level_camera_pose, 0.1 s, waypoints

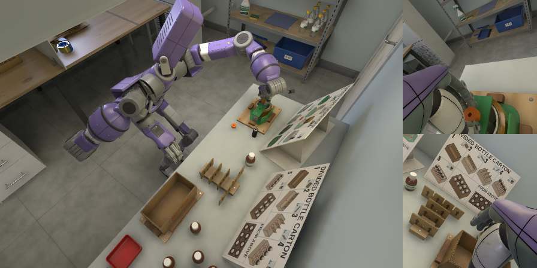R -149 697 441, 0 100 0, 80 0 -60, 96, tips 15 -12 123, 21 106 124, 4 106 125, -13 107 122. L 312 841 822, 1 100 0, 5 0 -100, 18, tips 15 -31 124, 23 -64 124, 6 -64 125, -10 -42 56. Base. Camera 935, -3 81 59, 100 3 0
R463674360500600500580500440096t500500500i500500500m500500500r500500500 L578710456501600500505500400018t500500500i500500500m500500500r500500500 B500500500

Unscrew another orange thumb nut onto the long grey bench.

L578708456500600500511500401003t503474490i499511496m500513494
